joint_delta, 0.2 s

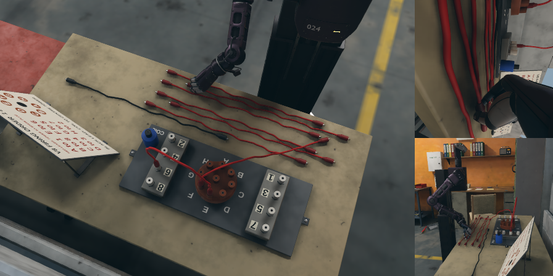R joints -53 16 4 112 -57 -48 42, 138 -382 15, -12 -73 -67, 99 -16 0, 3, tips 12 29 104, 13 52 105, 6 37 57, -8 34 52, -18 33 46. Torso joints 791. Base. Camera 854 -160 1178, -40 -10 -91, -22 98 -1

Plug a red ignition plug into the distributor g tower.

R487511509539542489478497t503525489i505475488m500500497r500500498l500500498 B500500500
